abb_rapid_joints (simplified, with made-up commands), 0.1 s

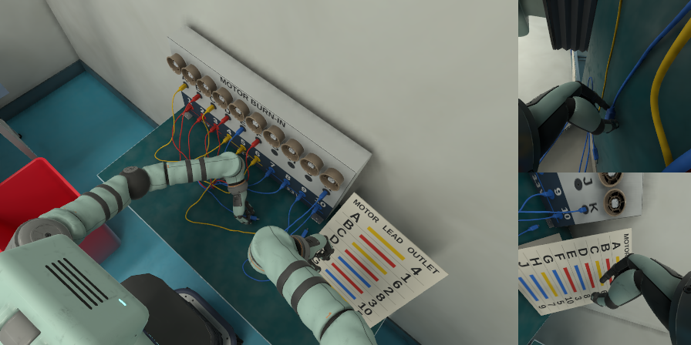R joints 137 59 -118 127 -138 102 -132, 464 -218 302, -2 -57 -82, 100 -3 0, 12, tips 13 22 104, 13 57 105, 6 36 62. L joints 57 27 -48 60 130 -93 -110, 515 44 12, 27 -50 -82, 88 47 0, 12, tips 13 -22 105, 13 -57 106, 6 -36 62. Torso joints 228. Base. Camera 226 -191 1075, 36 27 -89, 66 -75 4
T_ROB_R: MoveAbsJ [136.9,59.4,-118.5,126.5,-138.3,101.8,-131.6], v10, fine, tool0;
T_ROB_R: g_MoveTo 12.1;
T_ROB_R: Set_thumb [12.5,21.8,104.0];
T_ROB_R: Set_index [13.1,56.6,105.4];
T_ROB_R: Set_middle [5.6,36.5,61.8];
T_ROB_L: MoveAbsJ [56.8,27.2,-47.5,60.3,130.3,-92.5,-110.3], v10, fine, tool0;
T_ROB_L: g_MoveTo 12.1;
T_ROB_L: Set_thumb [12.8,-21.8,104.9];
T_ROB_L: Set_index [13.1,-56.9,105.8];
T_ROB_L: Set_middle [5.7,-36.1,62.1];
Set_torso [227.8];
Set_base [0.0,0.0,0.0];

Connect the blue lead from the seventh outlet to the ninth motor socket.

T_ROB_R: MoveAbsJ [136.9,59.4,-118.5,126.4,-138.3,101.7,-131.7], v10, fine, tool0;
T_ROB_R: g_MoveTo 12.5;
T_ROB_R: Set_thumb [12.3,21.7,104.0];
T_ROB_R: Set_index [12.9,57.1,105.4];
T_ROB_R: Set_middle [5.5,36.5,62.0];
T_ROB_L: MoveAbsJ [56.7,27.0,-47.6,60.1,130.0,-92.4,-110.5], v20, fine, tool0;
T_ROB_L: Set_thumb [12.6,-21.7,103.9];
T_ROB_L: Set_index [13.0,-56.8,104.7];
T_ROB_L: Set_middle [5.7,-36.4,61.7];
Set_base [0.0,-0.2,0.0];
